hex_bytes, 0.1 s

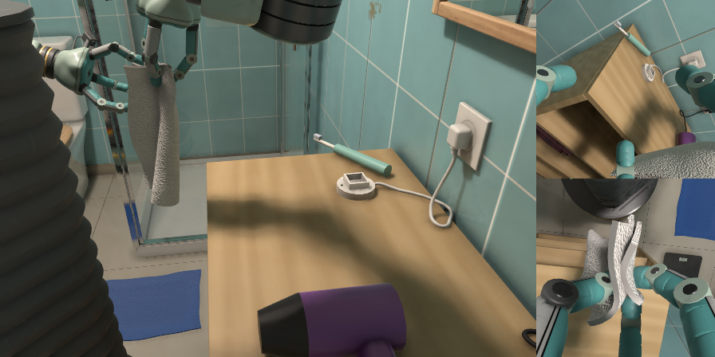R -179 213 686, -27 96 -3, 26 10 96, 7, tips 0 -9 147, 10 5 147, -8 11 145. L -277 283 855, 94 33 8, 33 -94 2, 89, tips 0 53 147, 46 -26 147, -45 -27 147. Camera 1288, -1 51 86, 100 2 0

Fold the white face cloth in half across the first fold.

7DE8078538167FA89AB558008008008008008008008008008008008008008008005E7800800800800800800800800800
